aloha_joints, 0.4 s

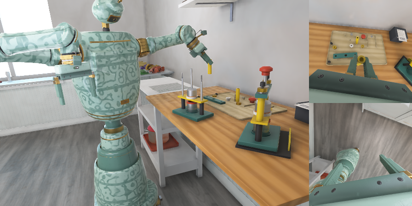R joints 135 81 -119 134 -116 113 -165, 327 -334 1081, 1 0 -100, 0 -100 0, 110. L joints 114 59 -99 124 111 -132 -24, 479 347 1132, 44 48 -76, 75 -66 1, 19. Torso joints 352. Base. Camera 1011 -642 1241, -67 68 -28, 73 68 -7
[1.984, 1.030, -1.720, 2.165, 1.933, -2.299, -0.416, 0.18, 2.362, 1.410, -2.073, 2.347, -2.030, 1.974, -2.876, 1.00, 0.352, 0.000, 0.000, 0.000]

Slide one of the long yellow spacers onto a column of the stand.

[2.245, 0.753, -1.880, 2.254, 2.311, -2.372, 0.031, 0.11, 2.361, 1.411, -2.072, 2.348, -2.031, 1.974, -2.876, 1.00, 0.352, 0.000, 0.000, 0.000]
